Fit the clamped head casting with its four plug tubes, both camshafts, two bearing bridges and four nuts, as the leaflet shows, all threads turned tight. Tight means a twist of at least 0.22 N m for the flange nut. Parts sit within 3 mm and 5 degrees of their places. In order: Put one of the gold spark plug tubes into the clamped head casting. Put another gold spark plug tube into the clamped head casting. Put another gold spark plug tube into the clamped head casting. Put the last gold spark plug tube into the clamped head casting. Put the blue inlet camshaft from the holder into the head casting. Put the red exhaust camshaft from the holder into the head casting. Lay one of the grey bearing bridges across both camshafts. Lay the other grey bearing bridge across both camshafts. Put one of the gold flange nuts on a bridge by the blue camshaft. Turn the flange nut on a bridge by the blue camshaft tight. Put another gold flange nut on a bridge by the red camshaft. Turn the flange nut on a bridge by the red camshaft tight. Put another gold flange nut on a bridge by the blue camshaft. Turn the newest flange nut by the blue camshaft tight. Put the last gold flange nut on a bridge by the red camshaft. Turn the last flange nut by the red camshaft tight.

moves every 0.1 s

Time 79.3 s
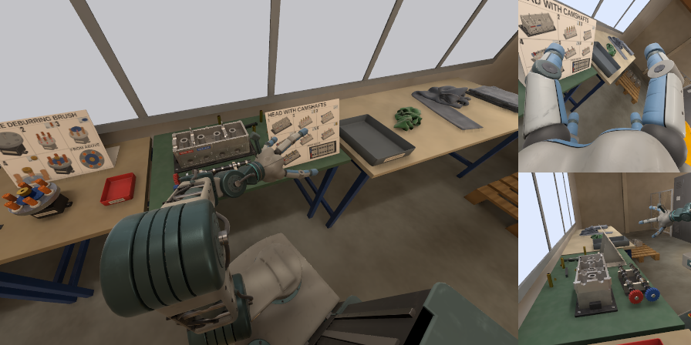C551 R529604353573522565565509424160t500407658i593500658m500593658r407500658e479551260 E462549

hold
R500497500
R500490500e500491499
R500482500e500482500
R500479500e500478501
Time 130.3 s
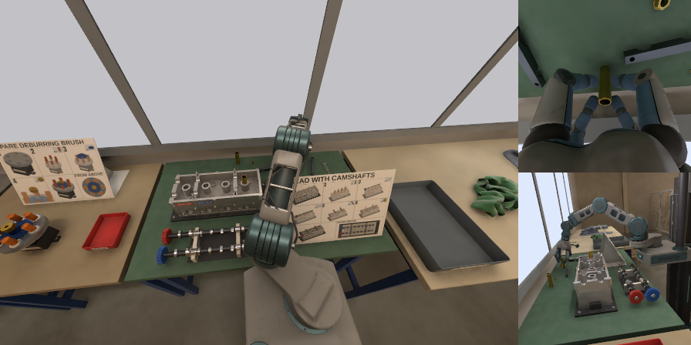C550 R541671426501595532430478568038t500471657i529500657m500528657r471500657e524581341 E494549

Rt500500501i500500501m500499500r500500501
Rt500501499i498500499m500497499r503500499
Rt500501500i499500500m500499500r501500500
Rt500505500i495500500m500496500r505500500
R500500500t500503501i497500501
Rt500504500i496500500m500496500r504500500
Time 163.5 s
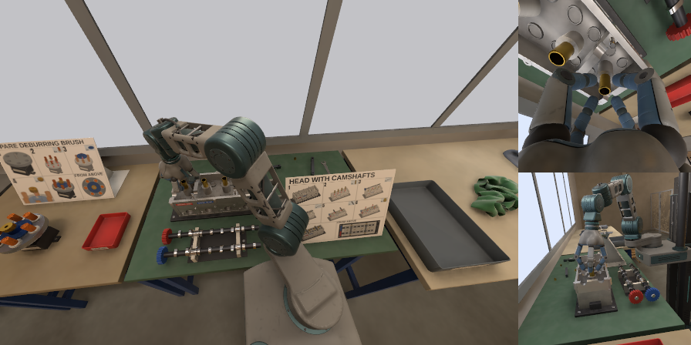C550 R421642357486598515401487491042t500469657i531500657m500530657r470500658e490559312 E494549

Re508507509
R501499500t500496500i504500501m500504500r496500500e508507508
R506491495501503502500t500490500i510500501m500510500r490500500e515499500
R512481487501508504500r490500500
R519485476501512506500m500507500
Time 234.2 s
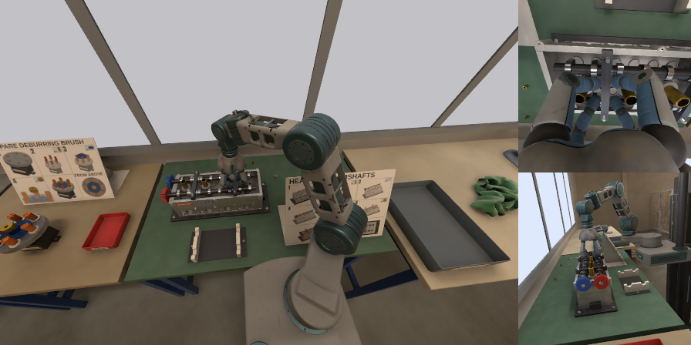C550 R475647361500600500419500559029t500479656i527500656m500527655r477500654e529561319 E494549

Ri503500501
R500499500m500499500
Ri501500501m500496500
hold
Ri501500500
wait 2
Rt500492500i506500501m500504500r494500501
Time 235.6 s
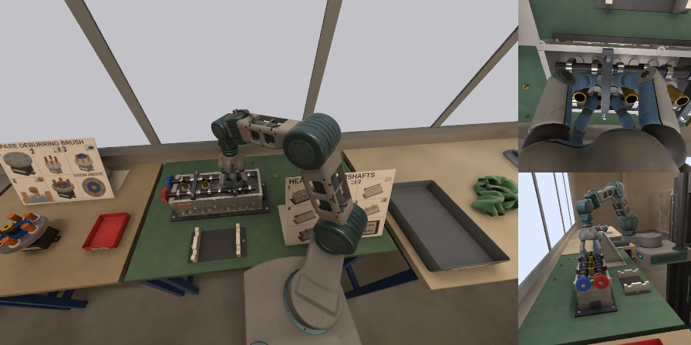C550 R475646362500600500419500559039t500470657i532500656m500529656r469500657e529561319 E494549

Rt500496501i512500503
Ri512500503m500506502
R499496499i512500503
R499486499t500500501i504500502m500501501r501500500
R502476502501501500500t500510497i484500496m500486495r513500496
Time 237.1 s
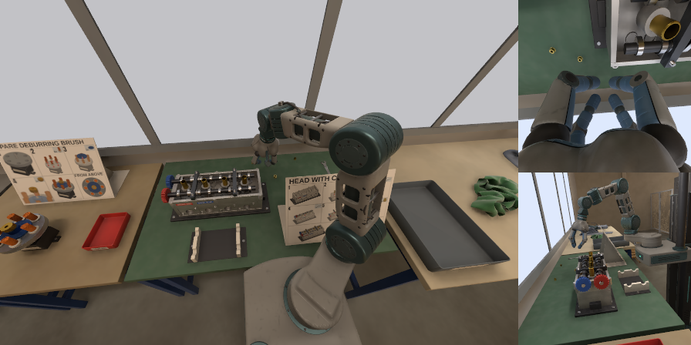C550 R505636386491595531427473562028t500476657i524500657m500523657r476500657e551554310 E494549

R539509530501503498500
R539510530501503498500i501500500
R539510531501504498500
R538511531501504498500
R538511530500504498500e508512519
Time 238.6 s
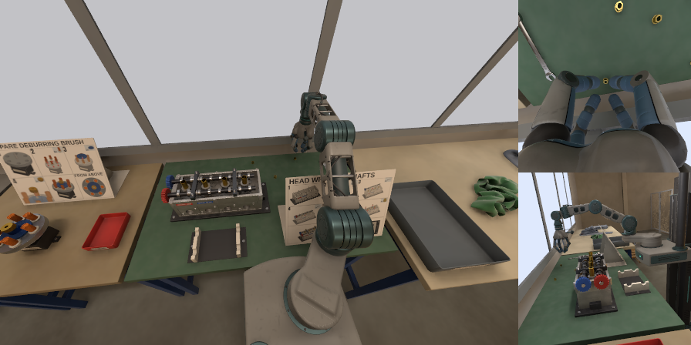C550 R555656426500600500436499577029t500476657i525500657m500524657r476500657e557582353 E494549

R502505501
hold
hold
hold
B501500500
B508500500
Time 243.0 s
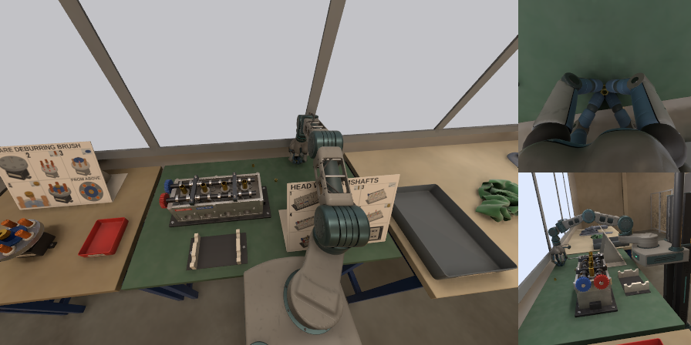C550 R556683429500600500437500577011t500484655i515500655m500514655r486500655e556597360 E494549

Ri490500495m500489495r510500495
Rt500505498m500492496
hold
Rm500492496
hold
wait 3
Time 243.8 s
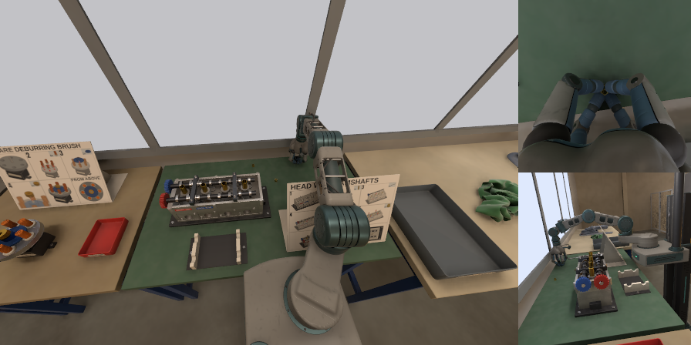C550 R556683429500600500437500577010t500484655i515500654m500514654r487500654e556597360 E494549

R500501501
hold
hold
hold
R500490500
R499479499501498500500
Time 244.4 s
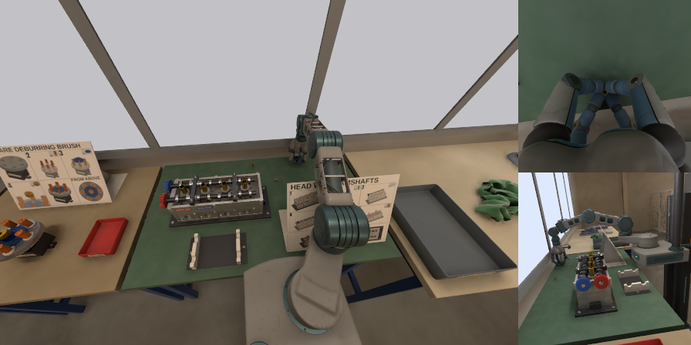C550 R556682429500600500437500577010t500484655i515500654m500514654r487500654e556596360 E494549

R494476495505489499500
R488479490509480498500e503469475
R483483485511476497500
R480486482512476497500
R476488481512474496500
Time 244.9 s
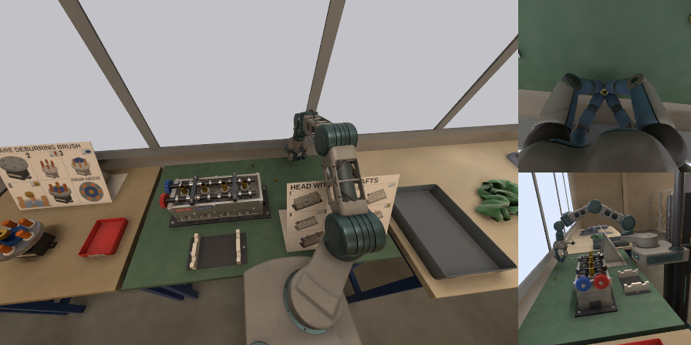C550 R550673425501599515417493555010t500484655i515500654m500514654r487500654e557581347 E494549

R474487480511472494500
R471486477509470493500
R467485475507468492500
R463484473505466492500
R461483472502464491500
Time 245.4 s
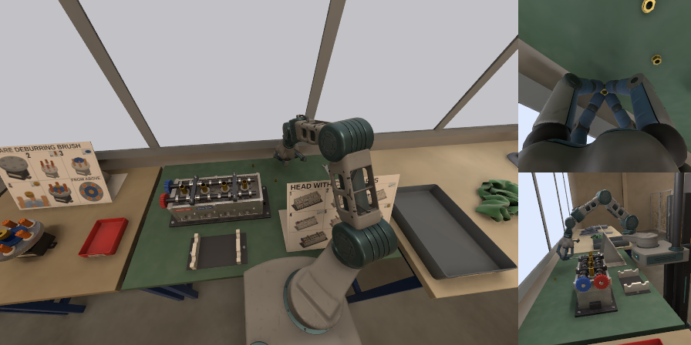C550 R532664412498594534400501494010t500484655i515500654m500514654r487500654e553568330 E494549

R461482472500464490500
R461482473500464490500
R461482473500464490500
R460481472500465491500e492493483
R460481473501465491500
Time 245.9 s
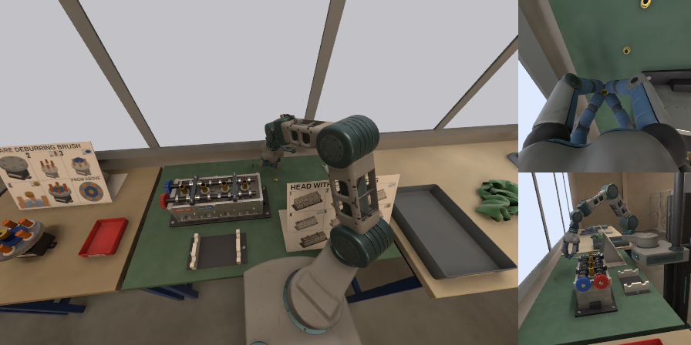C550 R511654396493594532428518433010t500484655i515500654m500514654r487500654e548561319 E494549

R461480473501465491500
R460481474499465491500
R461481475497466491500
R464482477494467492500
R466484479492469492500
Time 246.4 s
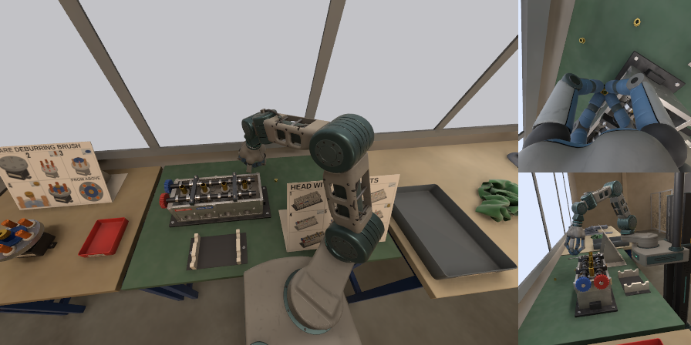C550 R490643382490597524487523403010t500484655i515500654m500514654r487500654e542558316 E494549

R469486482491472492500
R471488483491474492500
R477491486491477493500
R482495490492481494500
R487498493494485496500
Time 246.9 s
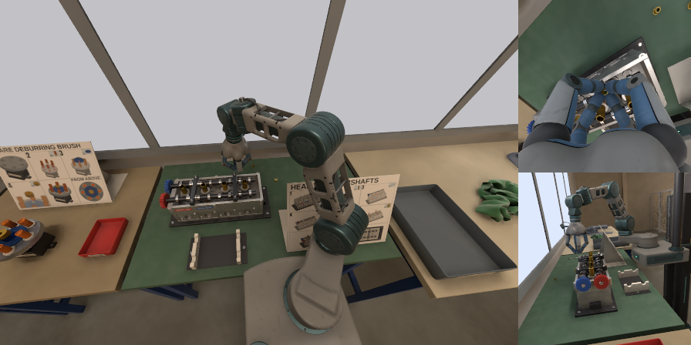C550 R476638373497600505535506406010t500484655i515500654m500514654r487500654e530561321 E494549

R490500495495489497500
R495502497497492498500
R497504499498494499500
hold
R500501500
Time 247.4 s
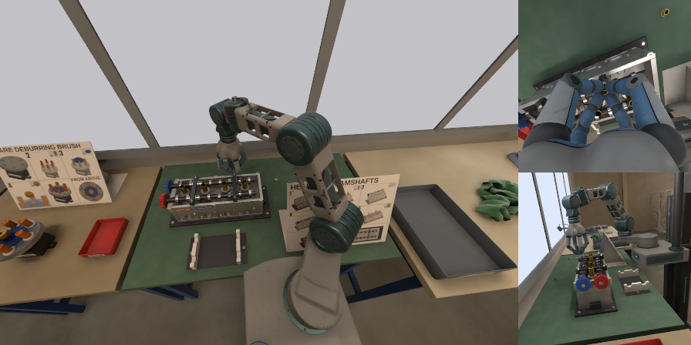C550 R473639371500600499548499412010t500484655i515500654m500514654r487500654e526562324 E494549

hold
hold
hold
R500502499501495500500
R500504499501491500500
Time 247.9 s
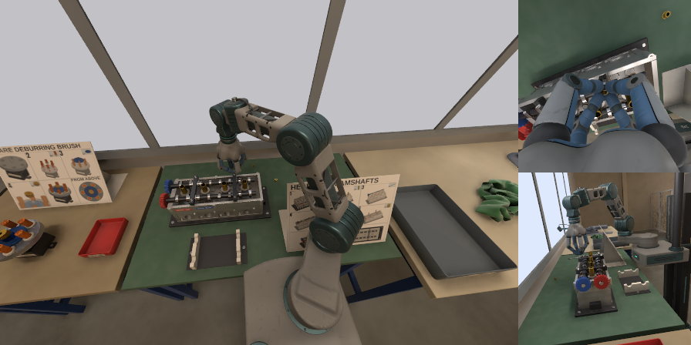C550 R473639371500600500551500414010t500484655i515500654m500514654r487500654e526562323 E494549

R500506499500492500500
R500507499500496500500
R500506500
R500504500
R500503500
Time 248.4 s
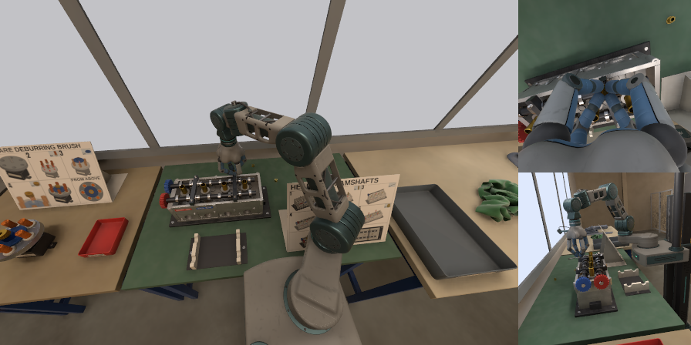C550 R473642371500600500557500418010t500484655i515500654m500514654r487500654e526563324 E494549

R500502500500503500500
R500501500500523500500
R500500501500544501500e501501501
R500500501500554501500
R499500501500556500500
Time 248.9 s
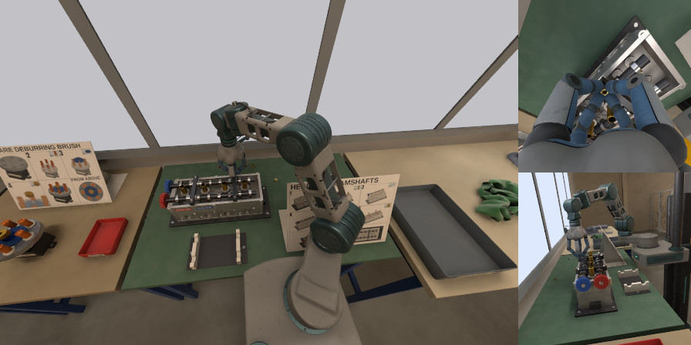C550 R473643371499600500495500400010t500484655i514500654m500514655r487500654e526563324 E494549

R499500501500556500500
R499500501500556500500
R499500501500556500500i491499496m501492496r508499496e499502501
R499500500500556500500i491499496m501492496r508499496
R500500500500556500500i490499495m501492496r508499496
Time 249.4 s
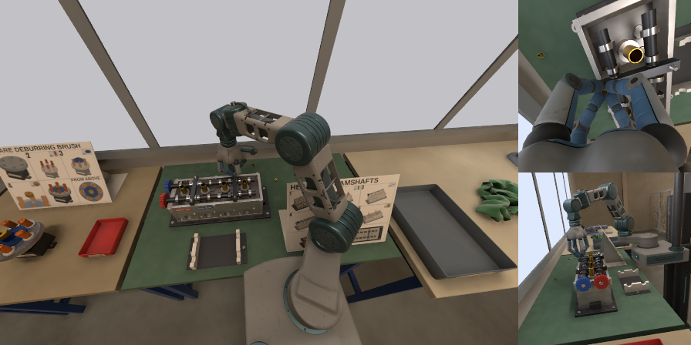C550 R473643371500600501411500455010t500484655i515500655m500514655r487500654e525563324 E494549

R500500500499556500500i491499495m501492496r508499496
R501500499500555500500
R501500499500555500500
R502500499500556501500
R502500500500556501500
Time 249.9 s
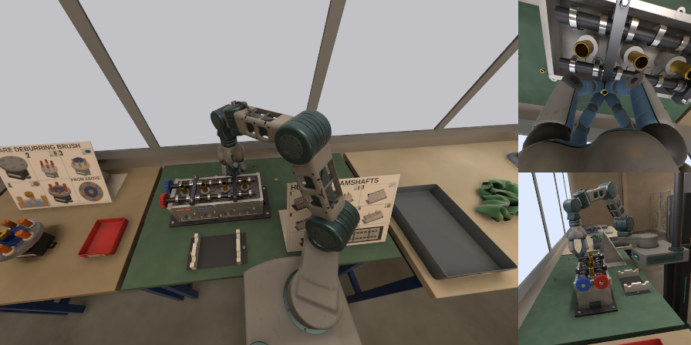C550 R473643371500600501411499546010t500484655i514500654m500514655r487500655e526561323 E494549

R502500500499556500500i491499496m501492496r509499495e501501501
R502501500499556500500i491499496m501492496r509499495
R502501500500555500500i491499496m501492496
R501500500500556500500i491499495m501492496r508499496
R500500500500556500500i490499495m501492496r508499496
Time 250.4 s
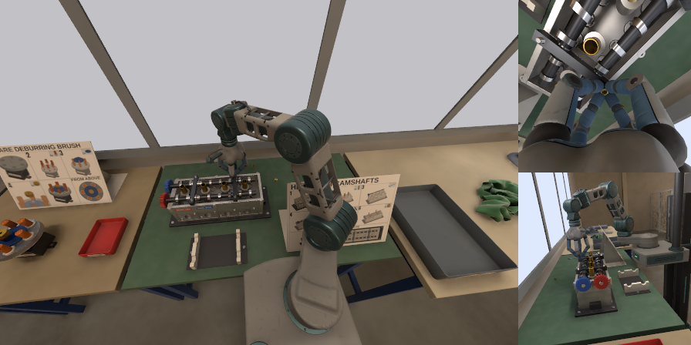C550 R473643371500600500506500600010t500484655i515500655m500514655r487500654e525560323 E494549

R500500500500556500500i490499495m501492496r508499496
R499500500500556500500i491499495m501492496r508499496
R499501499500555501500m501492496r508499496e501500500
R499500499500555501500
R499500499500556500500
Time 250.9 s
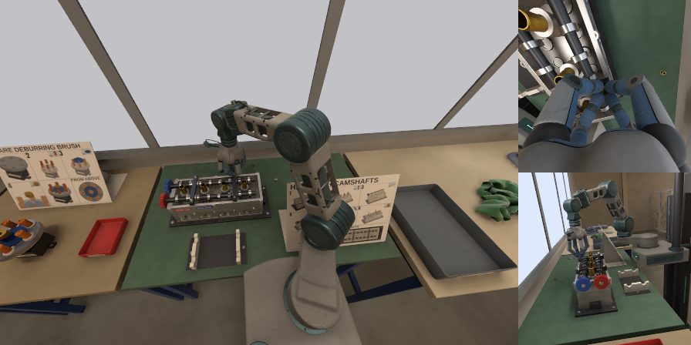C550 R473643371500600500590500544010t500484655i514500654m500514655r487500655e524560323 E494549

R499501499500556500500
R500500499500556500500
R500500499500556500500i491499496m501492496
R499501500500552500500m501492496e500500500
R500500500500532500500m501492496
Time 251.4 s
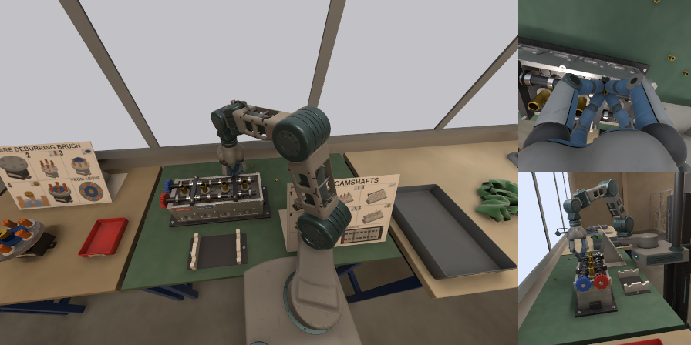C550 R473643371500600500586500450010t500484655i515500655m500514655r487500655e524558323 E494549

R500500500500511500500i490499495m501492496
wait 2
R500501500500500500500t500503499i493499497m501494497r506499497
Rt500501500i498500499m500498499r502500499
Rt500499500i501500500m500501500r499500500
Rt500497500i503500500m500503500r497500500
Rt500495500i504500500m500505500r495500500
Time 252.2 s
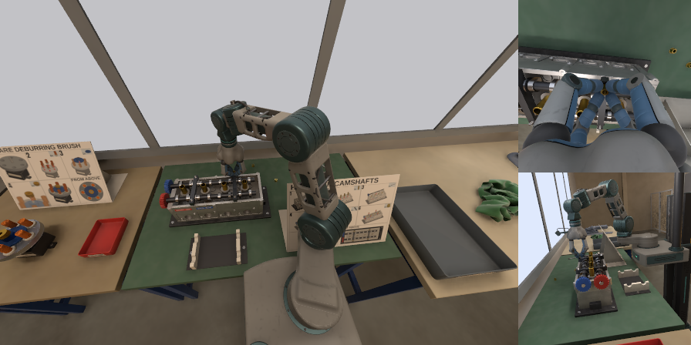C550 R473643371500600500584500446013t500483655i516500655m500515655r486500655e524559323 E494549

R500500500t500496500m500504500r496500500
Ri504500501m500504501r495500501
Rt500497501i505500501m500505501r494500501
R500500500500496500500t500497502i505500502m500505502r494500502
R500499501500477500500t500497502m500505502r495500502
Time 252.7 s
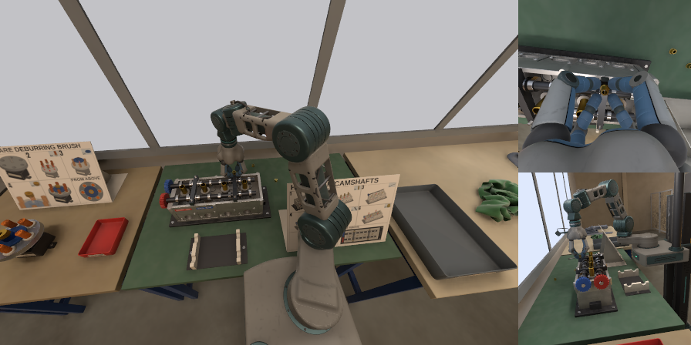C550 R473643371500600500585500448025t500477656i522500656m500522656r478500656e524559323 E494549

R500499502500456500500t500498501i503500501
R501499501500446500500r498500501
R501500500500445500500t500499500
R500500500500444500500m500501500
R500500500500444500500
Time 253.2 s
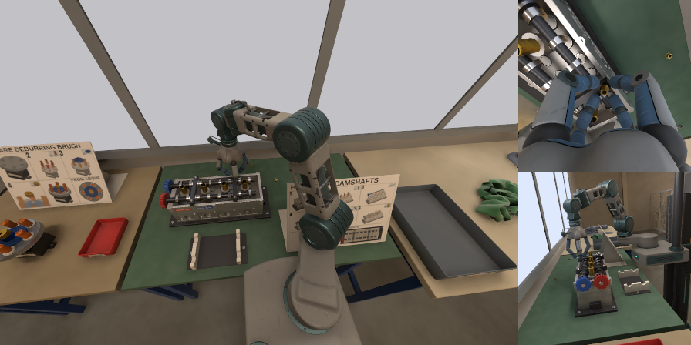C550 R473643371500600500592500539031t500475657i525500657m500525657r475500657e524559323 E494549

R500500500500444500500
R500500500500444500500
R500500500500444500500e503505501
R500500500500445500500
R501500500500445500500
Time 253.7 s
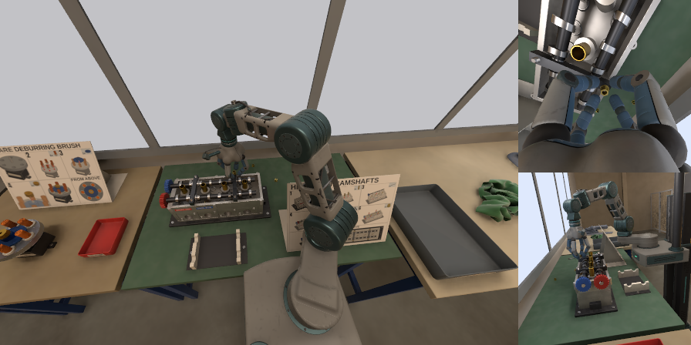C550 R473643371500600500512500599031t500475657i525500657m500525657r475500657e525561324 E494549

R499500500500444500500t500504500i496500500m500496500r503500500
R499500500500444500500t500507497i490500496m500490496r511500496
R500499500500444500500t500503500i497500500m500497500r503500500
R501500500500444500500t500508496i488500494m500488494r513500494
R501500500500445500500t500497501i503500501m500503501r497500501
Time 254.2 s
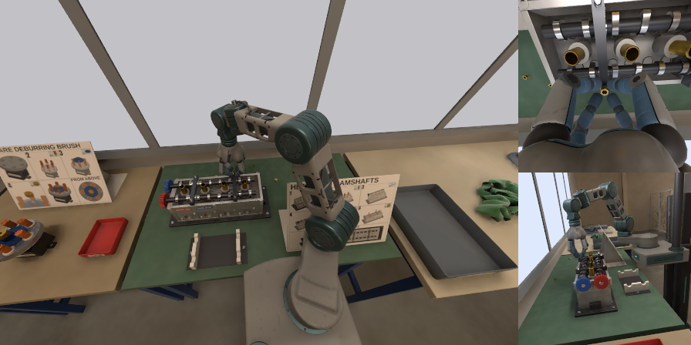C550 R473643371500600500419500559019t500480656i519500655m500519656r482500656e526561324 E494549

R500500500500445500500t500505498i491500496m500491496r510500496
R500500500500444499500t500510496i484500492m500484492r516500492
R500500500501444499500t500513494i481500490m500481490r519500490
R500500499501444500500t500494503i506500503m500508504r492500503e502504500
R501500499500444500500t500490504i508500504m500510505r490500504
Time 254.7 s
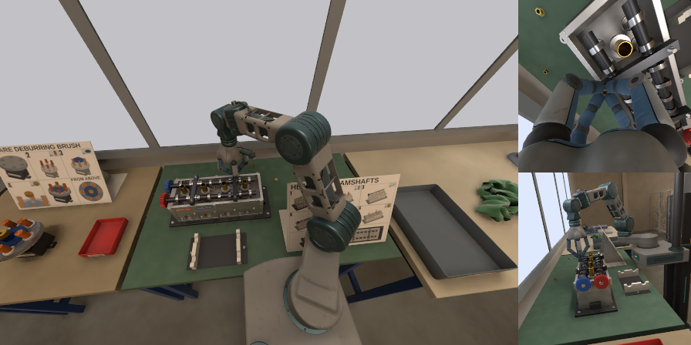C550 R473643371500600500409500459009t500486654i515500654m500514654r486500654e526562324 E494549

R501500500500444500500t500489505i509500505m500511506r489500505
R499500501500445500500t500496502i505500503m500506503r493500503
R499499500500445500500i501500500m500501500r499500500
R500499500500444500500t500502499i499500499m500498499r502500499
R500500500500444500500t500507499i493500499m500492499r508500499
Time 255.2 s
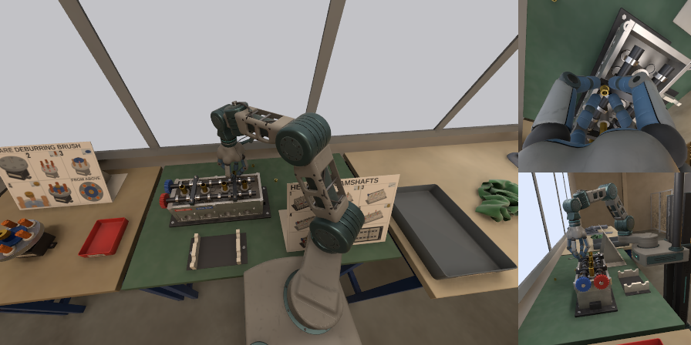C550 R473643371500600500490500401026t500477658i522500658m500523658r477500658e526563324 E494549

R500500500500444500500m500493499r506500499
R500500500500448500500m500494500r506500500
R500500500501468500500t500505500i495500500m500494500r505500500
R500500500501489500500t500505500i495500500m500495500r505500500
Rt500505500i495500500m500499499r505500500
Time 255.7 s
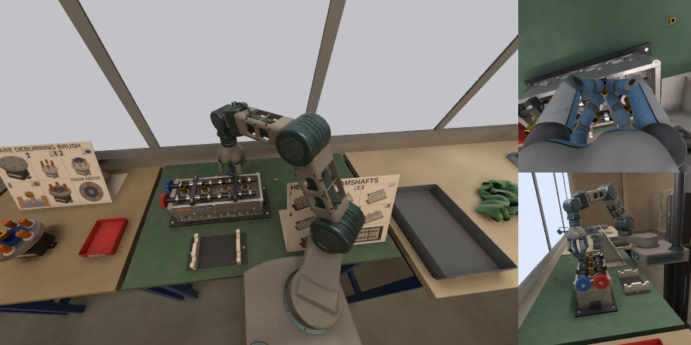C550 R473643371500600501557500418011t500485658i515500658m500516659r484500658e526563324 E494549

Rt500505497i493500496m500491495r508500496
R500501500500504500500t500515490i477500485m500474484r524500485
R501501500500523500500t500524483i464500472m500461471r537500471e502504500
R501500500500544500500t500527481i461500468m500458467r540500467
R500499500500554501500t500526482
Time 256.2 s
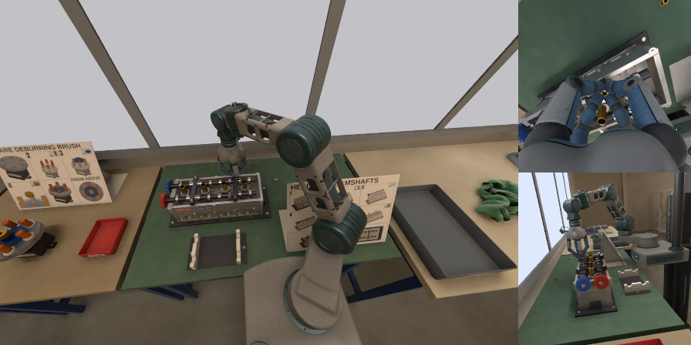C550 R473643371500600501527501404007t500487656i512500657m500514657r487500657e526564324 E494549

R500499500500556501500i462500469
R500499500500556500500
R500499500500556500500
R500499500500556500500
R500499500500556500500
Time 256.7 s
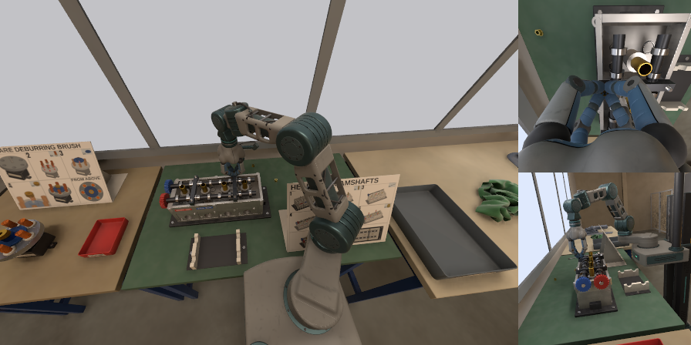C550 R473643371500600500429500429007t500487656i512500657m500514657r487500657e526562324 E494549

R500499500500556500500
R500499501500556500500
R500499501500556500500e499502501
R500499501500556500500
R500499501500556500500
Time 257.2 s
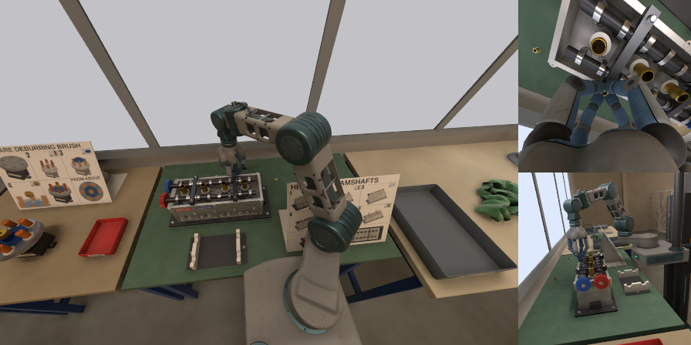C550 R473643371500600501403500526007t500487656i512500657m500513657r487500657e526562324 E494549

R500499501500556500500
R500499501500556500500
R501499501500556501500
R501499501500556501500
R501499501500556500500
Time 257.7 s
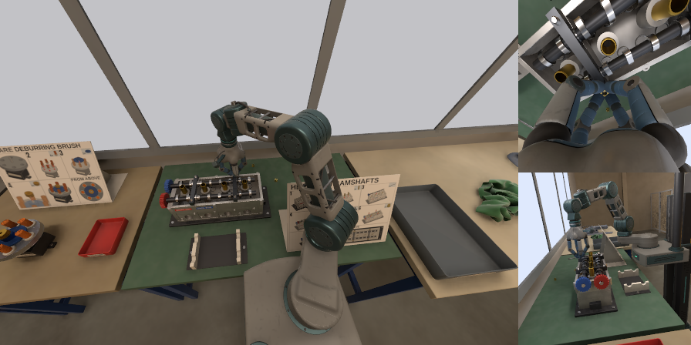C550 R473643371500600500465499594007t500487656i512500657m500513657r487500657e525560323 E494549

R501499501500556500500
R501499501500556500500e501501501
R501499501500556500500
R501499501500556501500
R501499500500556501500
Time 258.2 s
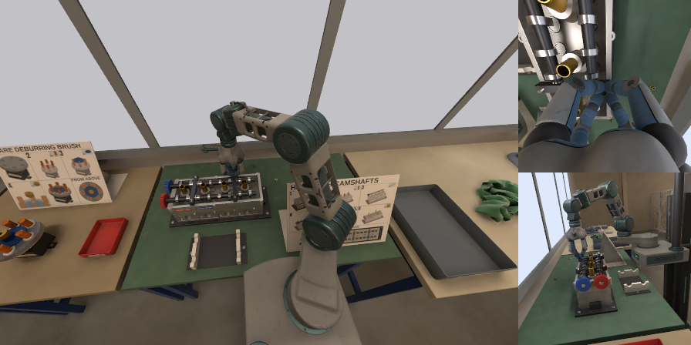C550 R473643371500600500572500570007t500487656i512500657m500513657r487500657e525560324 E494549

R501499500500556500500
R501499500500556500500
R501499500500556500500t500519488i470500479m500468478r532500477
R501499500500556500500t500507497i489500494m500488494r512500494
R501499500500552500500t500499500i501500500m500501500r499500500
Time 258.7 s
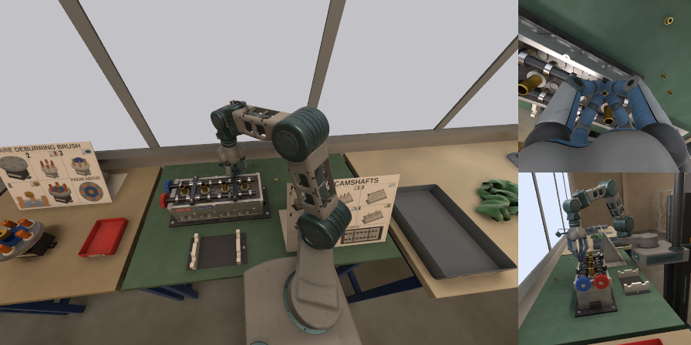C550 R473643371500600500596500472008t500487656i513500657m500514658r486500657e523559323 E494549

R501500500500532500500t500497500i503500500m500503500r497500500e502501499
R501500499500511500500t500495499i505500499m500505499r495500499
Rt500493500i507500500m500507499r493500499
R500500500t500493501m500506500
R499500500500496500500t500497501m500503500r497500500
